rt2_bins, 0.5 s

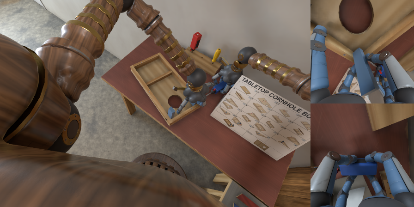R 775 -156 43, 1 5 -100, 16 -99 -4, 50, tips 0 -34 176, 31 -5 175, -6 35 176, -38 5 178. L 581 -25 87, 24 -16 -96, 53 85 -1, 31, tips 0 25 179, 131 0 169, 1 -26 178, -131 0 168. Base. Camera 96 25 877, 40 18 -90, 41 -91 0

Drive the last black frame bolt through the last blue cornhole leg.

0 128 128 128 128 128 128 210 128 128 128 128 128 128 128 128 128 128 128 128 126 129 115 128 128 128 234 128 128 128 128 128 128 128 128 128 128 128 128 128 128 128
